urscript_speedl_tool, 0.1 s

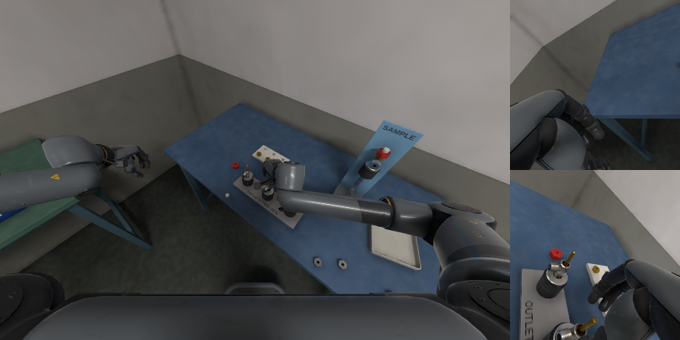R 56 556 387, -3 100 7, -17 -8 98, 43, tips 17 17 123, 26 76 125, 6 76 125, -13 40 66. L -401 474 373, 0 100 1, 0 1 -100, 24, tips 17 -26 123, 25 -67 125, 6 -67 125, -13 -40 67. Base. Head 0 52. Camera 696, 0 79 62, 100 0 0

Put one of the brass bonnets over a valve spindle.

speedl(in_tool([-0.001, 0.001, -0.011, 0.00, 0.00, 0.00]), a=5) # right
rq_move(141) # right
set_thumb([0.000, 0.000, 0.000]) # right
set_index([0.000, 0.000, 0.000]) # right
set_middle([0.000, 0.000, 0.000]) # right
set_ring([0.000, 0.000, 0.000]) # right
speedl(in_tool([0.000, 0.000, 0.000, 0.00, 0.00, 0.00]), a=5) # left
rq_move(190) # left
set_thumb([0.000, 0.000, 0.000]) # left
set_index([0.000, 0.000, 0.000]) # left
set_middle([0.000, 0.000, 0.000]) # left
set_ring([0.000, 0.000, 0.000]) # left
set_base([0.000, 0.000, 0.00])
set_head([0.00, 0.00])
